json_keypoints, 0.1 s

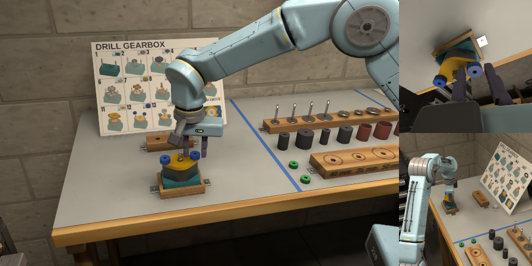R 633 -112 102, 1 0 -100, -99 -12 -1, 30. Base. Camera 505 486 506, 15 -85 -50, -98 -18 1
{"arm": {"points": [632.6, -112.6, 221.7, 658.2, -109.2, 101.9, 608.8, -115.1, 101.5]}, "base": [0.0, 0.0, 0.000]}

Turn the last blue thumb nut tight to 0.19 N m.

{"arm": {"points": [630.2, -106.5, 220.7, 651.4, -91.3, 100.9, 610.1, -120.0, 100.5]}}
